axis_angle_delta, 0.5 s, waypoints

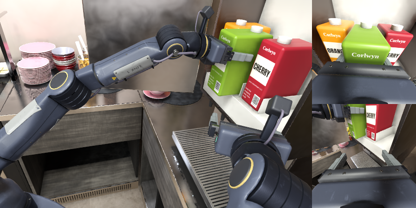R 381 -375 413, 94 19 -29, 20 -98 0, 110. L 625 -302 493, 71 -69 -15, -70 -71 0, 78. Camera -23 -356 688, 75 36 -56, 48 -87 8

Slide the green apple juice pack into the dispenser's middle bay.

right position: -0.1 0.0 0.0
left position: -0.1 0.0 0.2; rotation: -0.99 -0.10 0.01 0.5; gripper: 9.3
